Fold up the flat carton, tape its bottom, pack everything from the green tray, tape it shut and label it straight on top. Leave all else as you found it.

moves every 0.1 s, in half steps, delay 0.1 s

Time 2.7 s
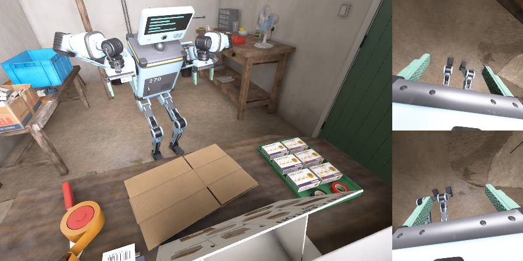C537 R407597472500600500418500443110e336545501 L511605519500600501418501443110e549563585

hold
R500496500 L500496500
R500490500e501488504 L500490500e501506496
R500480500e501474506 L500478500e503504493
R500470502e501464506 L500470500e501496494
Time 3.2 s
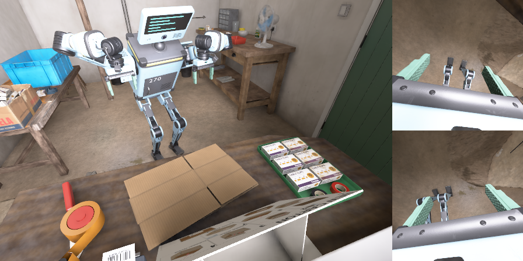C537 R407595471500600500418500443110e336543502 L511602519500600501418501443110e549563584

R500462502e502458508 L498462500e499484496
R498454500e502454510 L498456500e497480496
R498450500e502454510 L500450500e495476497
R500454500e502456508 L502454500e496474499
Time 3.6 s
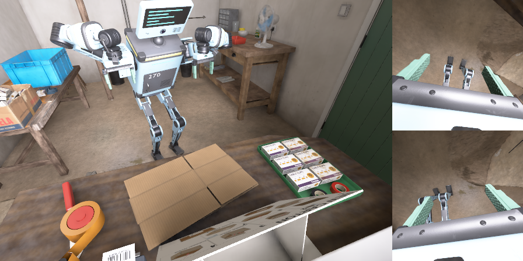C537 R407585472500600500418500443110e337533503 L511593520500600501418500443110e548559583

R500460500e501458506 L500460500e496472501
R500462500e501458506 L500462500e496470501
R500462500498500498500e499460504 L500462500498500498500e496470501
R500456500e501456506 L500456500e496468501
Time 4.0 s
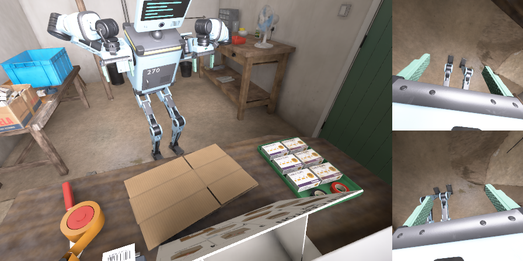C537 R407577472501600499418500443110e337524505 L511584519501600500418500443110e548552583

R500458500500500500500e503456505 L500456500e494464501
R500460500e503458504 L500460500e494466499
R500458500e503456504 L500458500e494466501
R500458500e501454506 L500458500e494462501
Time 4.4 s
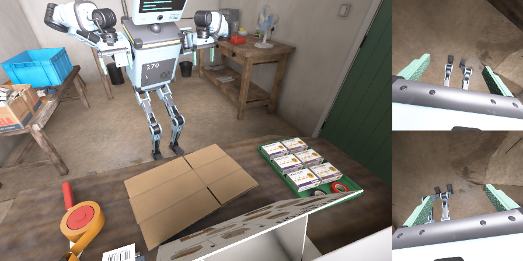C537 R407567472501600499418500443110e337514506 L511574520501600500418500443110e546545583

R500456500e501454506 L500456502e494462501
R500458500e501454506 L500458502e494462501
R500456500e502452508 L500456500e493458504
R500458500e500454508 L500458500e493460504
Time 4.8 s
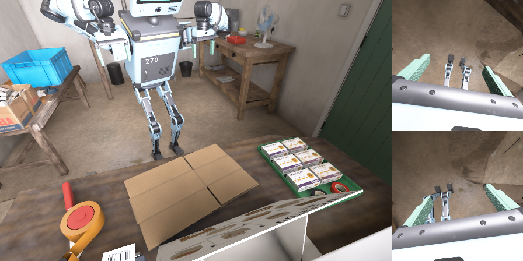C537 R407557472501600499418500443110e338504507 L511564520501600500418500443110e545536584

R500456500498500498500e500454508 L500458500e493462504
R500456500e500452508 L498456500e491460504
R498458500e502450508 L498458500e489458506
R498458500e504448507 L500456500e489456506
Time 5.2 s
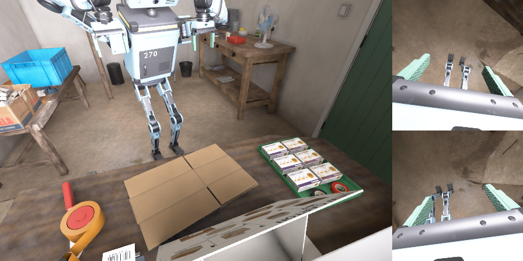C537 R407547472501600498418500443110e338494509 L511554520501600500418500443110e543527585

R500458500e504448509 L500458500500500498500e487454509
R500460500e504450509 L500460500e485456509
R500460500e506450509 L500462500e484458509
R500462500e506450509 L500462500e482458512
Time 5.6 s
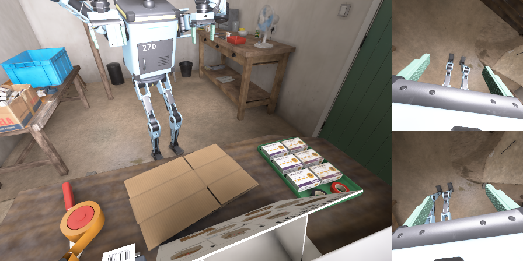C537 R407539472501600498418500443110e339483511 L511546520502600499418501443110e540518586

R500470500e508452509 L500470500500500502500e478460513
R502480498502500502500e511460506 L502482498e478468513
Re511476502 L502494498502500502500e483484505
R502504498502500502500 L502508498e493502497
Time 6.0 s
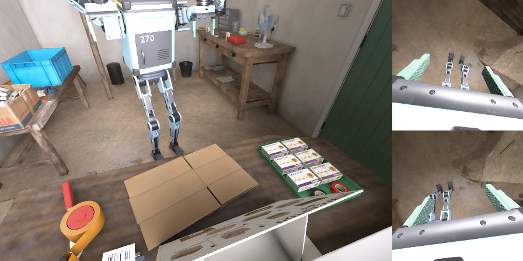C537 R407535472501600500418500443110e341475512 L511542520500600500418500443110e535511589

R502504498
hold
L500488502
R498496502
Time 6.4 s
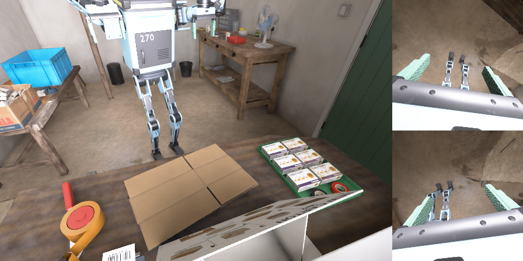C537 R408535471500600500418500443110e342475512 L511543519500600501418501443110e535512588

hold
B504500499
B510500496
B518500492
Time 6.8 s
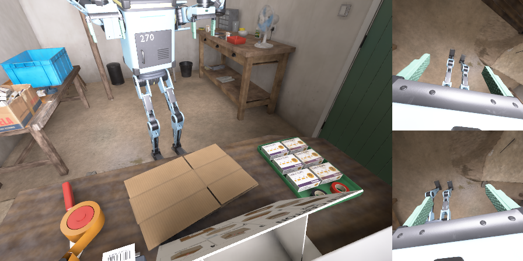C537 R408535471500600500418500443110e342475510 L512542518500600500417501444110e536512586

B527500489
B535500486
B542500483
B548500481
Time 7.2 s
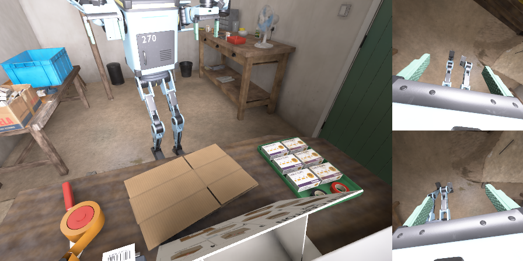C537 R410535459500600500415500447110e346475502 L516543502500600500415501447110e543512570

B553499478
B558499476
B563499474
B567499473
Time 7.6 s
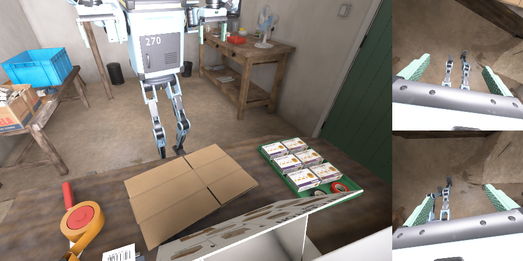C537 R413535439500600500412500453110e352475487 L521542475501600500412501453110e553512540

B569499472
B571499471
B572499471
B571499471
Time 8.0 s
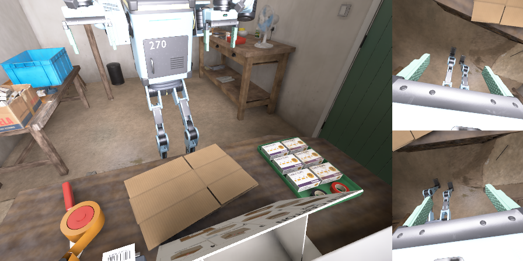C537 R415535414500600500408500460110e358475467 L526543441500600501408501461110e563512503

B570498471
B568498472
B566499473
B562500475
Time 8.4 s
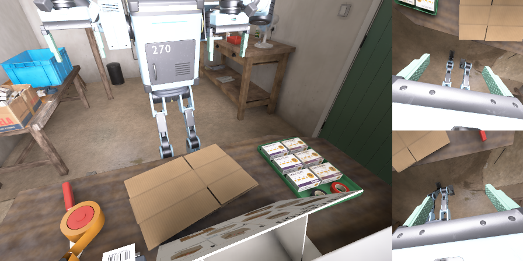C537 R414535390500600500405500468110e362475447 L527543407501600501405501469110e570512466

B558500476
B552499479
B547499481
L496498503 B540500484
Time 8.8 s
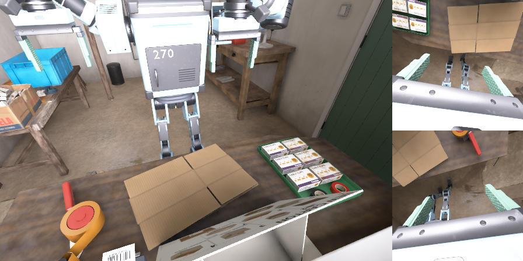C537 R413535371500600500403500475110e365475432 L527543380500600501403501475110e573512437

B533500486
B525500490
B517500493
B509500496
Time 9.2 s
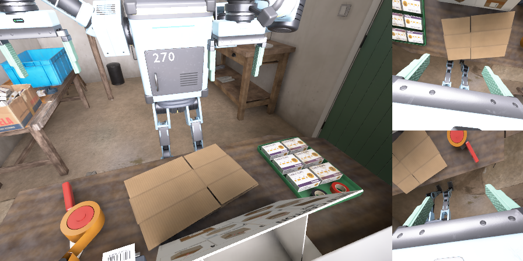C537 R411536362500600500402500478110e365475424 L525543367500600501402501479110e573512423

hold
R499498504
hold
hold
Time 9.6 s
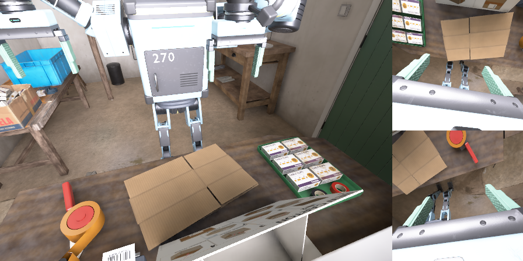C537 R411535362500600500402500478110e365475424 L525542367501600500402501479110e573512422

hold
R446490476483510518494e482508510 L479526486518476521500e487500495
R393480456466518535487e472506524 L458548474537450544500e474512485
R369480457463520538500 L445550472545436550500e473538479
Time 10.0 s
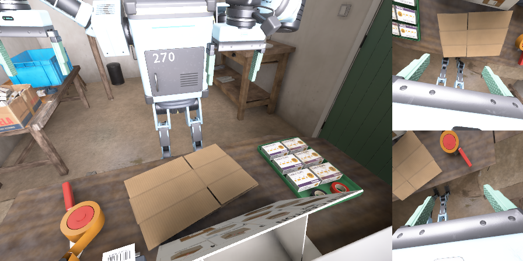C537 R400533357487599488402486485097e362476427 L521548364484598512408490461110e570513420

R367488469464518536493 L443544479544434548497e482558483
R369494486466514533500 L440532487544434546500e496560493
R369504500469512529493 L440522494546434544500
R373522515476508521500 L443518499547434542500
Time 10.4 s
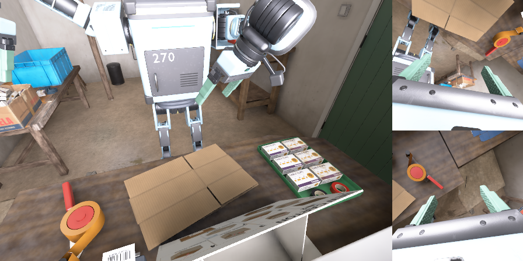C537 R372532354463587468408462503083e352479437 L508555361444579525444485419107e569525418

R382532524479502516491 L447510500548436537500
R405540527484496511500 L455504501545444532500
R430542526487494507500 L464500501540452527500
R444544526491492504491e462554556 L471498500536456525497
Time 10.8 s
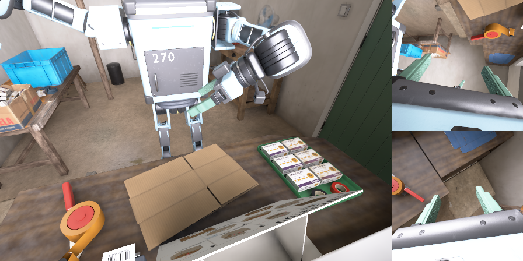C537 R351540359457579457411455508074e338495450 L498557361418555517484507402107e575536421

R456550525492486502500e482516563 L475498499535458524500
R464556526492482502500e501476565 L477498498537460523500
R469560527492480500488e510464559 L479496498537460523500
R485582526490470500500e505484554 L481502496546454525500
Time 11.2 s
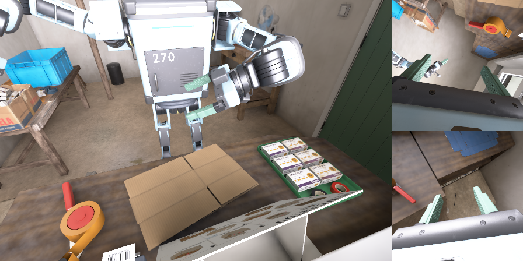C537 R342552364462576447411455500053e336494463 L493556361407537502511534407104e582543426

R507600523487456498491e495508548 L480504492555446532500
R540604514484446499500e486532531 L483508487560444533497
R566592505480444502496e478554515 L491508484560446533500
R591584496479446506500 L496520482562446534500
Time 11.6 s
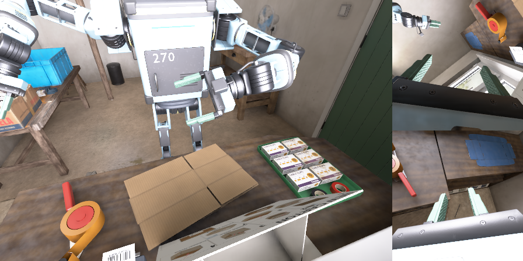C537 R349572367484568428416453474040e334500470 L489558358405520476531574440101e588549433

R604570491475448509500 L502528479562446536500
R616560489474450513500 L505536476563446538500
R621552492475454517500 L509546476563446538500
R624546496475456519500 L512556477563446538500
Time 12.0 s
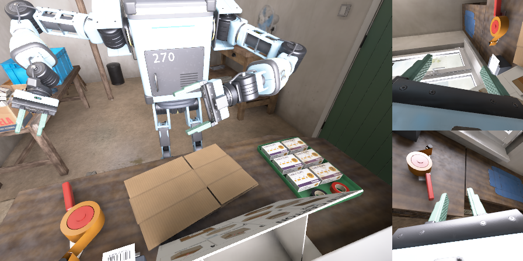C537 R373586365507553416435439456040e330517464 L490566354416514447521598493101e592548436

R624544500476458521500 L514566479563448538500
R621544504478460525500 L515576483563448538500
R620544509481460528500 L515582485563446538500e480528492
R615546516485462529500 L513588491563446538500
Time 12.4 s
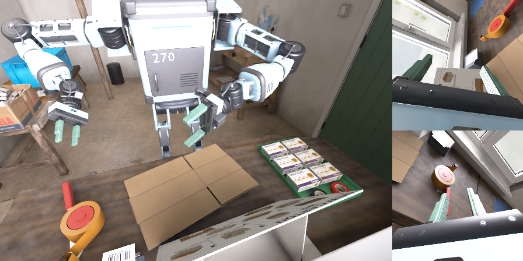C537 R399596365525543413462422451040e331531448 L493581350437523426485590540101e589551434

R608550521490466531500 L509590496563446538500
R603552524492466532500 L506590501563446538500
R595552526496466531500 L505590505562446536500
R583552528500468531500e536548444 L500582510562448533500e462526483
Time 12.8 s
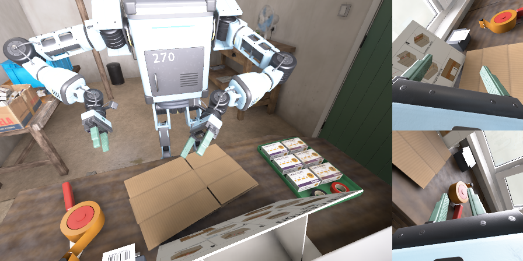C537 R422607370536545419495414450040e337545434 L495601350459545421442555561101e582561433

R575554528502472530500 L496572513561452529500
R571554529502472530500 L493562514556458524500
R567554529504472530500 L490552512553464520500
R545536520504482520500 L488542513550468516500
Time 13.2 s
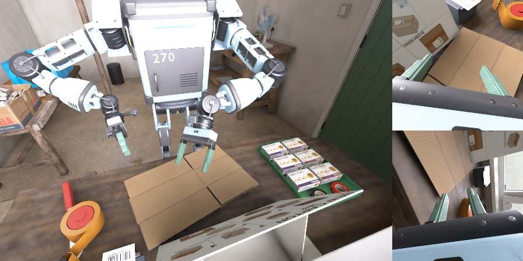C537 R439620377542557429527418451040e346554423 L493616353473573437415513551101e574564429

R518514509 L488532511546470513500
L491520508530480508500
R498500502500500500500
hold
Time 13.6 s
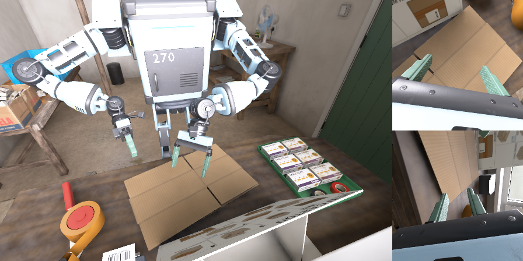C537 R439620377541557429529418450040e348555422 L492620355476582448409500541101e568564426

L500498500500500500500
hold
R500502498 L500502498
R501530485 L496534493500502500500e488508500
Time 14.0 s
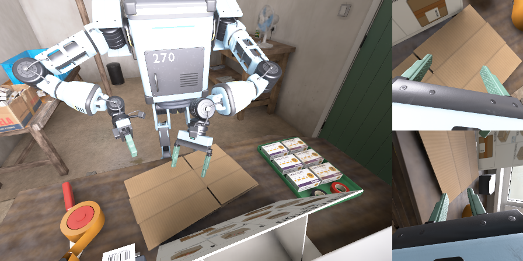C537 R439621377541557429529418450040e348555422 L492619354476582448409500541101e568564426

R505566473500502500500 L489574488500504500500e472524502
R505576473500504500500 L489588488e466534505
R504562481 L492576489
R502544489 L495554495498502500500
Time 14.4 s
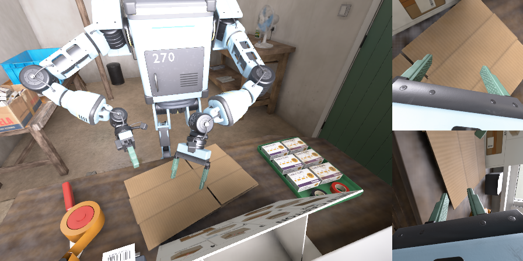C537 R440634372540557429528418450040e353562419 L490635352475582449410500543101e562570427

R500534498 L498540500
R500520500 L500524500
L500508500
hold
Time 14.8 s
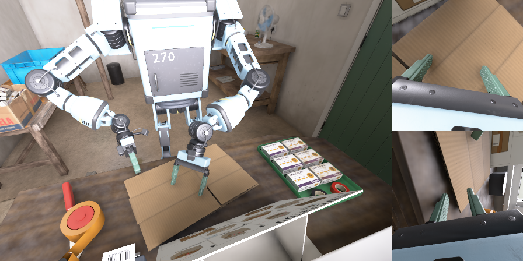C537 R440638372540557428528418451039e355565419 L489640352475581448410500544101e560573428

hold
R500502500502498500500 L500512500
R500498498502496500500 L500516500
R504498489 L500518500
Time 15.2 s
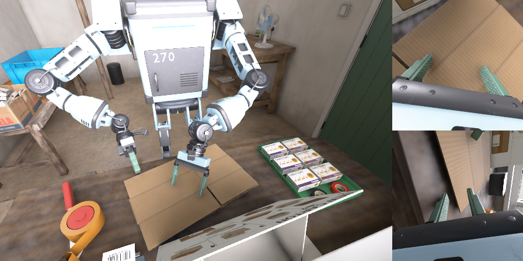C537 R440638372541557429529418450040e354564419 L489640352474581447410500544101e560573428

R510498480e509496484
R515498473e515498481
R513496475
R508486480
